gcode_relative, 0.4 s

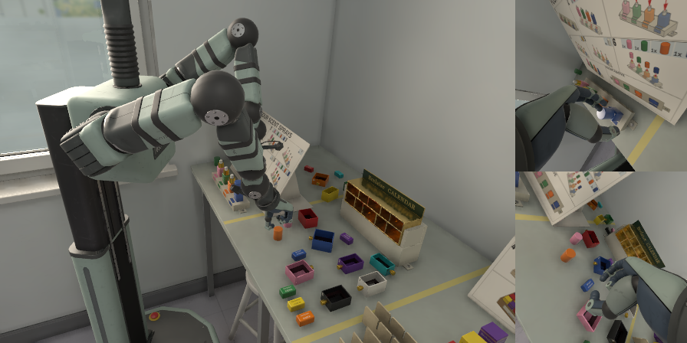R 448 -26 128, -1 -1 -100, 70 72 -1, 12, tips 14 22 91, 14 57 91, 6 37 63, -8 34 56. L 337 237 149, -1 -18 -98, 32 -93 16, 40, tips 13 -13 105, 20 -66 105, 5 -66 105, -9 -33 56. Base. Camera 465 -818 708, -9 88 -46, 99 11 2

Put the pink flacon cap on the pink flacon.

T2 G91 G1 X45.6 Y-26.8 Z-3.8 A-4.1 B-4.3 C-29.8 S40.2
